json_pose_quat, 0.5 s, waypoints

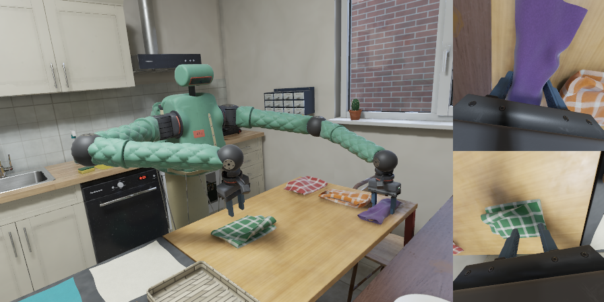R 763 -308 272, -17 17 -97, 0 -98 -17, 40. L 1013 281 144, 0 0 -100, -100 0 0, 62. Base. Camera 1498 -898 707, -77 60 -23, 63 78 -8
{"right": {"position": [0.763, -0.308, 0.272], "rotation": [0.087, -0.993, -0.008, 0.083], "gripper": 0.040}, "left": {"position": [1.013, 0.281, 0.144], "rotation": [0.003, -0.706, 0.708, 0.001], "gripper": 0.062}, "base": [0.000, 0.000, 0.000]}

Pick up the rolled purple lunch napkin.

{"right": {"position": [0.763, -0.307, 0.272]}, "left": {"position": [1.014, 0.281, 0.144], "rotation": [0.002, -0.706, 0.708, 0.002], "gripper": 0.054}}
